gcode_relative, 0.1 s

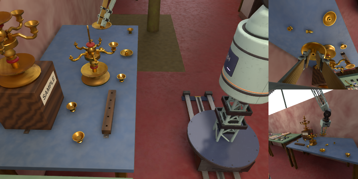R 841 -299 245, 37 36 -86, -68 73 1, 25. Base. Camera 595 912 784, 3 -74 -67, -100 -4 0

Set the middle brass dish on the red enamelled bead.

G91 G1 X2.2 Y20.5 Z19.8 A0.3 B0.0 C0.9 S0.0
